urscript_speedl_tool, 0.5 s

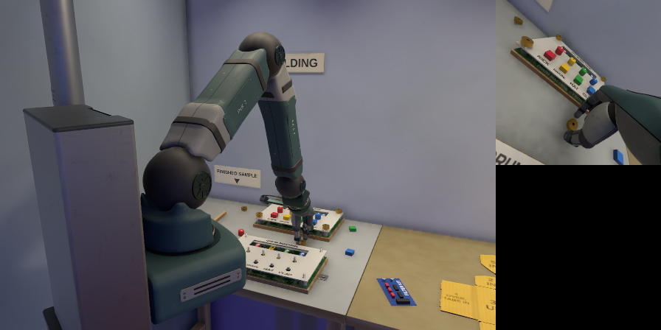R 157 529 1109, 0 100 0, 54 0 84, 17, tips 15 24 125, 15 69 126, 6 43 74. Base. Camera 550, 0 26 97, 100 1 0

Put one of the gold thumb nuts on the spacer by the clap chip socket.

speedl(in_tool([0.001, 0.000, 0.007, 0.00, 0.00, 0.00]), a=5)
rq_move(255)
set_thumb([0.000, 0.015, 0.000])
set_index([0.000, -0.018, 0.000])
set_middle([0.000, 0.000, 0.000])
set_base([0.000, 0.000, 0.000])
